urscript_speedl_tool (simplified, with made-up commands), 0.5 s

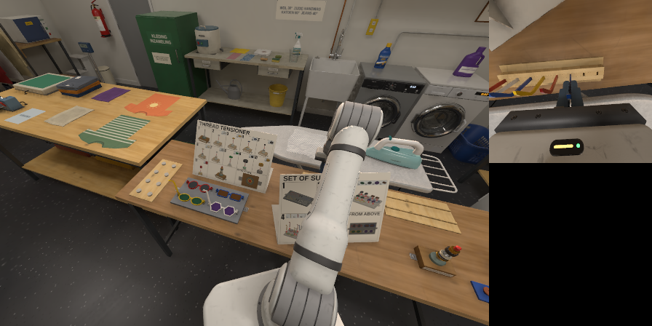R 395 691 667, 0 100 2, -93 0 36, 3. Base. Head -13 44. Camera 1637, 0 69 72, 100 0 0

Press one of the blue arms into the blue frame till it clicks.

speedl(in_tool([0.090, 0.112, -0.092, 0.00, 0.02, 0.00]), a=5)
rq_move(255)
set_base([0.000, 0.000, 0.000])
set_head([0.00, 0.00])
